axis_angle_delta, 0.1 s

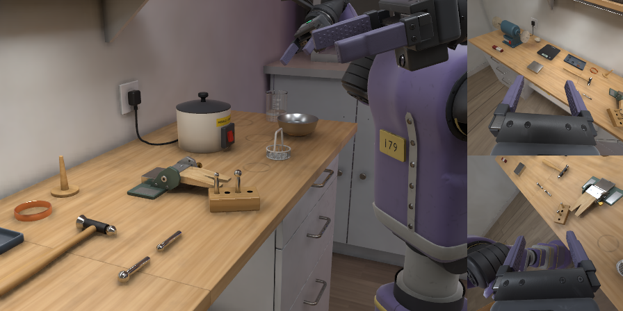R 115 -331 291, 72 40 -57, 21 -90 -38, 68. L 364 229 377, 93 -25 -27, -25 -97 2, 68. Camera 602 616 423, -33 -89 -32, -94 34 0

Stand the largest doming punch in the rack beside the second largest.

right position: 0.0 0.0 0.1
left position: 0.0 0.0 0.0
